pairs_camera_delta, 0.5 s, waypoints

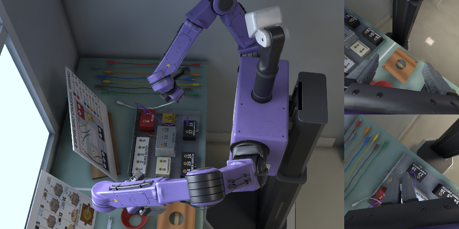R 28 -67 1753, 33 27 91, 69 59 -42, 10. L -58 272 1481, 67 14 73, 42 74 -52, 94. Base. Camera 1624, -3 -56 -83

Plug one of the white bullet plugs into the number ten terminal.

R: position x=-25 y=+52 z=-27 rotation rx=-23.5 ry=-26.1 rz=-11.8 grip=-10 | L: position x=+0 y=+0 z=+0 | base forward=+0 left=+0 turn_left=+0.0
